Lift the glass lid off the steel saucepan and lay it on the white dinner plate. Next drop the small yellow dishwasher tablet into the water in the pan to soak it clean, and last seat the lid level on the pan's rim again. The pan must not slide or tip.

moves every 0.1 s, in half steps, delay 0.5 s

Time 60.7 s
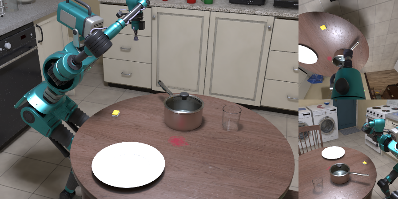C528 R484636657500600500533500594040e446624608

hold
R506506491499504498500
R518512476500512496500
R532522458502520492500
R544532443502528489500
R552538433501532487500
R556540431500534486500
R556540431499534484500
R556542431500536486500
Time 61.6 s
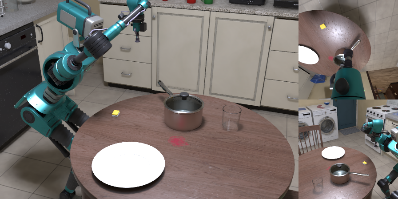C528 R487638653503600500539499592040e446624606

R556542431500536486500e491518475
R556544431500534486500
R554544432501534483500
R555548434501536483500
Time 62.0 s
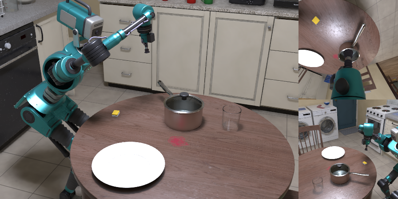C528 R498646639513599499560493580040e445630598

R553548438500534486500
R548550445501530487500
R538544459500526488500
R524532475499518491500
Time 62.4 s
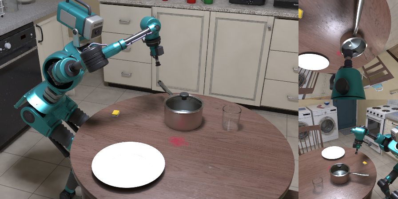C528 R511656624522597495578485561040e444634593

R514520489500510496500
hold
hold
hold
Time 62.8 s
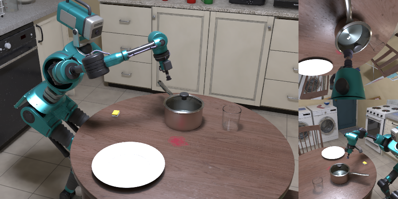C528 R522667610530595489589476540040e445641590

hold
R503516498
R508532495
R515546493
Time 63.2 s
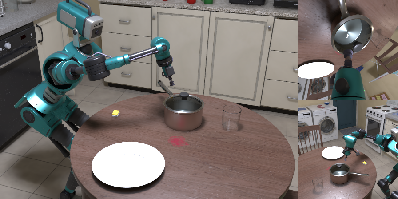C528 R524671608532594487590474534040e446643590

R519554493500500500460
R517548494
R511536495
R508522497
R506514498
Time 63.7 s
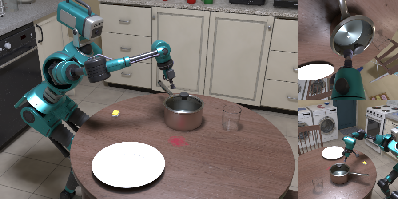C528 R526675607532594487590474534040e447644589

R502506499
hold
hold
R498482497
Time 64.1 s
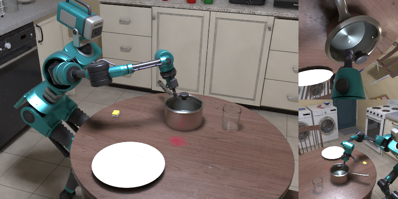C528 R529685606532594487590474534000e449649589

R494462490
R475454464
R453462435
R443474418e437492450
R442486416e434498452
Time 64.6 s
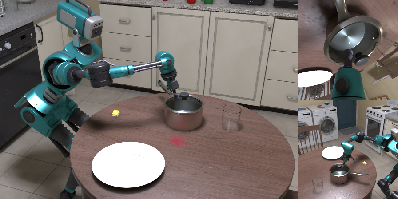C528 R529686606532594487590474534000e449650589

R442492416e433508455
R440498415e434510459
R440500415
R440502415
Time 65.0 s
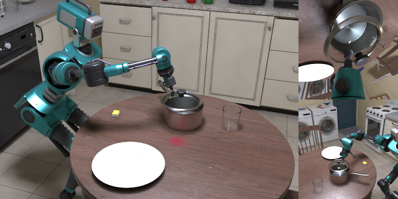C528 R524678598532594487590474534000e443648585

R442504414
R442508414
R440512415
R442514416
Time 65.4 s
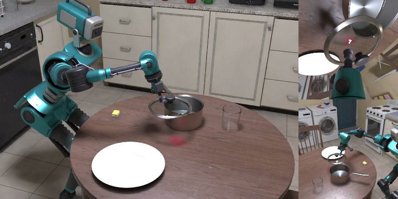C528 R511676579532594487590474534000e429649575

R443518418
R444524417
R445530419
R446538423
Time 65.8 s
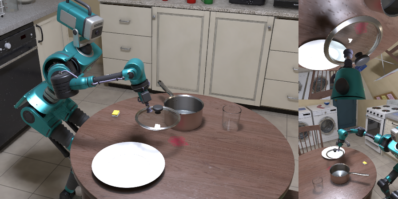C528 R498678560532594487590474534000e416653568

R451548431
R462554444e474516500
R477550467
R489536486
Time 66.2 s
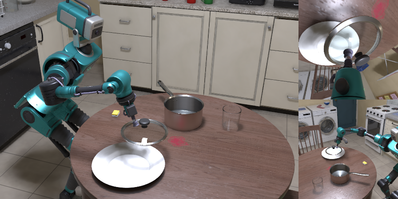C528 R485682541532594487590474534000e405658565

R497520495
R500504500
hold
R500496500501500497500
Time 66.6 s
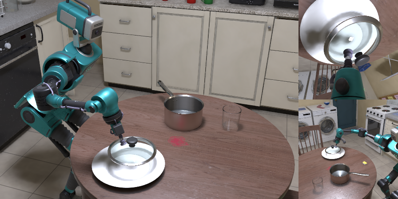C528 R474693526532594487590474534000e399662564

hold
R498498501
hold
hold
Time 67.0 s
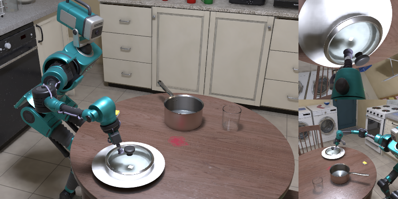C528 R473699523532594487591474534000e398664564

R496510498
R492520498
R493524500
R497522499
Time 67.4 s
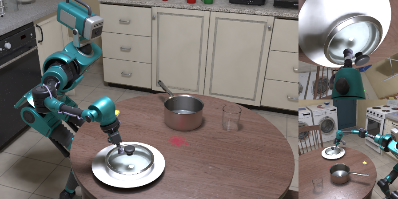C528 R473698524532594487590473534000e398664564

R500516500
R500512500500500500530
R500506500
hold
